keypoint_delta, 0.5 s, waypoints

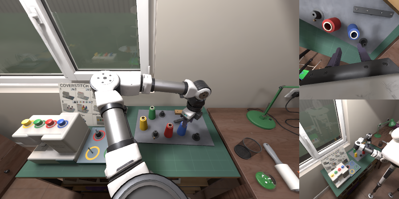R 208 492 356, 0 100 -1, 77 1 63, 49. Base. Head 0 42. Camera 660, 0 67 74, 100 0 0

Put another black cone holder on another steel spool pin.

R588568500499501503503500497 B500500500
